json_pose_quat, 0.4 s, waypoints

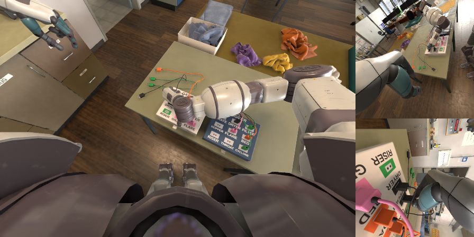R 501 7 88, 69 -34 -64, 46 89 2, 0, tips 19 50 152, 24 70 156, 8 54 81. L 554 462 351, 0 1 -100, -26 96 1, 19, tips 21 -31 153, 22 -86 155, 9 -55 93. Base. Head 0 69. Camera 91 1 696, 37 0 -93, 0 -100 0
{"right": {"position": [0.501, 0.007, 0.088], "rotation": [0.415, 0.221, 0.878, -0.091], "gripper": 0.000, "thumb": [0.019, 0.050, 0.152], "index": [0.024, 0.070, 0.156], "middle": [0.008, 0.054, 0.081]}, "left": {"position": [0.554, 0.462, 0.351], "rotation": [0.000, -0.133, 0.991, 0.005], "gripper": 0.019, "thumb": [0.021, -0.031, 0.153], "index": [0.022, -0.086, 0.155], "middle": [0.009, -0.055, 0.093]}, "base": [0.000, 0.000, 0.000], "head": [-0.001, 1.198]}

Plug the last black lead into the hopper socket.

{"right": {"position": [0.501, 0.007, 0.086], "rotation": [0.410, 0.215, 0.881, -0.098], "gripper": 0.017, "thumb": [0.022, 0.031, 0.153], "index": [0.023, 0.087, 0.155], "middle": [0.008, 0.054, 0.092]}, "left": {"position": [0.555, 0.461, 0.353], "rotation": [0.001, -0.133, 0.991, 0.007], "thumb": [0.021, -0.030, 0.154]}, "head": [-0.002, 1.192]}
